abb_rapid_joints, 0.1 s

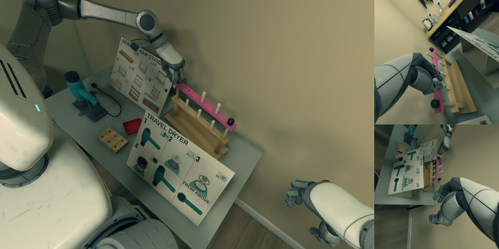R joints 140 131 -113 120 -62 79 135, 363 -418 460, 22 -15 -96, 51 86 -1, 43, tips 14 21 134, 26 80 136, 7 80 135, -11 44 71. L joints 88 74 -87 100 -52 45 123, 590 163 335, 17 -3 -99, -12 99 -5, 3, tips 17 -41 134, 26 -58 135, 7 -62 135, -11 -47 60. Torso joints 730. Base. Camera 102 -264 861, 52 34 -78, 66 -75 11
T_ROB_R: MoveAbsJ [139.8,131.4,-112.7,119.9,-62.1,79.4,134.8], vmax, fine, tool0;
T_ROB_R: g_MoveTo 43.2;
T_ROB_R: Set_thumb [13.7,21.1,134.1];
T_ROB_R: Set_index [25.8,80.4,135.6];
T_ROB_R: Set_middle [7.0,80.5,135.0];
T_ROB_R: Set_ring [-10.7,43.7,71.1];
T_ROB_L: MoveAbsJ [87.9,73.6,-87.2,100.0,-51.9,45.5,123.5], vmax, fine, tool0;
T_ROB_L: g_MoveTo 2.7;
T_ROB_L: Set_thumb [17.0,-41.0,134.2];
T_ROB_L: Set_index [26.0,-58.1,135.0];
T_ROB_L: Set_middle [7.1,-61.7,135.1];
T_ROB_L: Set_ring [-10.8,-46.7,60.4];
Set_torso [729.7];
Set_base [0.0,0.0,0.0];

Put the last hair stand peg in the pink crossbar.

T_ROB_R: MoveAbsJ [139.8,131.5,-112.6,119.9,-62.0,79.5,134.8], vmax, fine, tool0;
T_ROB_R: g_MoveTo 43.7;
T_ROB_R: Set_thumb [13.8,20.3,134.0];
T_ROB_R: Set_index [25.4,80.1,135.6];
T_ROB_R: Set_middle [7.0,79.8,135.0];
T_ROB_R: Set_ring [-10.7,43.7,71.2];
T_ROB_L: MoveAbsJ [91.2,65.3,-89.0,89.1,-49.4,49.6,129.8], vmax, fine, tool0;
T_ROB_L: g_MoveTo 0.4;
T_ROB_L: Set_thumb [17.6,-50.5,130.7];
T_ROB_L: Set_index [24.7,-53.6,133.3];
T_ROB_L: Set_middle [6.8,-55.8,132.3];
T_ROB_L: Set_ring [-10.8,-46.0,60.8];
